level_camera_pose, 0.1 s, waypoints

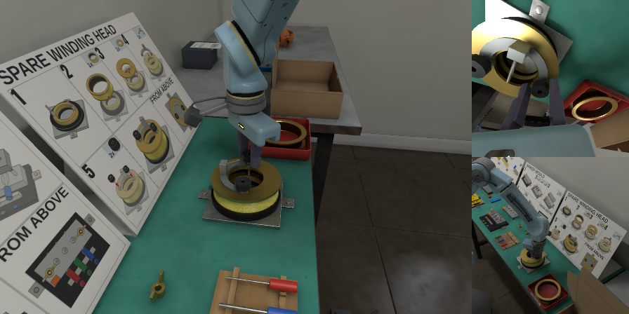R 15 317 489, 1 100 -1, -49 1 87, 31. Camera 1171, 0 56 83, 100 1 0
R504579372501600499451501587031

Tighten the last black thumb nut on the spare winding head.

R503579372500600499430501571031
